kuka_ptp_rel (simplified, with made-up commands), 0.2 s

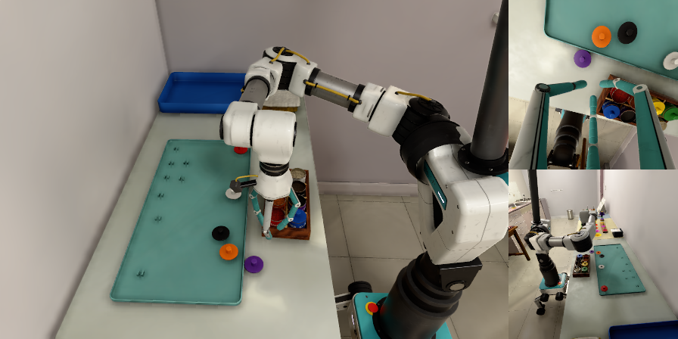R joints 114 30 -86 112 -79 97 5, 455 -22 101, -1 -1 -100, -22 -98 2, 30, tips 0 -21 199, 18 11 199, -18 11 199. Torso joints 169. Base. Camera 482 488 753, 2 -74 -67, -100 -3 0

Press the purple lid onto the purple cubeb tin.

PTP_REL {A1 -1.06, A2 -3.05, A3 -2.09, A4 -4.53, A5 -1.69, A6 -2.21, A7 6.90}
